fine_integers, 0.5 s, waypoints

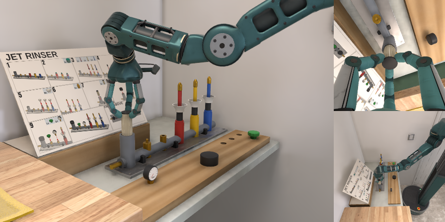R 532 338 153, 0 1 -100, -82 58 0, 23, tips 0 -19 150, 18 10 151, -17 10 151. Base. Camera -284 673 382, 84 -48 -25, -50 -87 0
53229,33775,15277,-14390,27886,62,2309,0,-1928,15041,1776,1025,15057,-1710,987,15078,0,0,0

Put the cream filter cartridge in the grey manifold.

53248,33790,11066,-14394,27893,57,842,0,439,13674,-1225,-775,12954,1288,-512,13076,6,-1,0
